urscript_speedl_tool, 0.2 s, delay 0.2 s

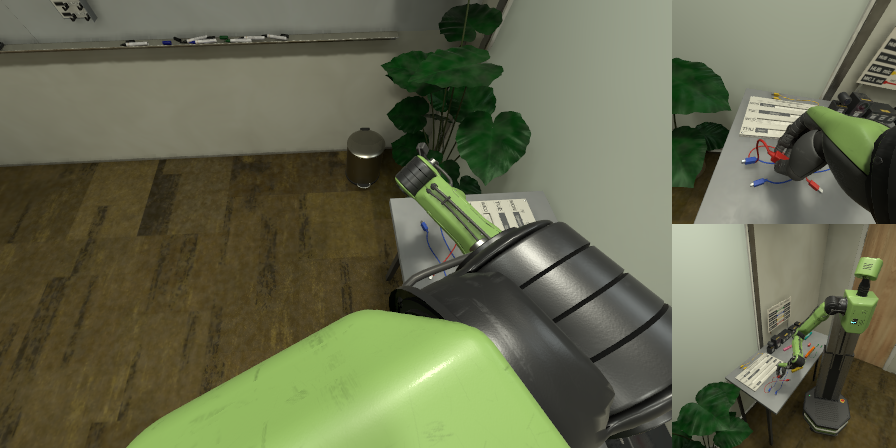R 280 651 407, 5 94 33, 96 4 -27, 7, tips 15 36 124, 24 58 125, 6 58 125, -10 43 56. Base. Head -28 62. Camera 840, 0 88 47, 100 0 0

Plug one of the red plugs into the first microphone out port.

speedl(in_tool([0.152, -0.082, -0.123, 0.22, 0.39, -0.24]), a=5)
rq_move(255)
set_thumb([0.000, 0.000, 0.000])
set_index([0.000, 0.000, 0.000])
set_middle([0.000, 0.000, 0.000])
set_ring([0.000, 0.000, 0.000])
set_base([0.000, 0.000, 0.00])
set_head([0.00, 0.00])
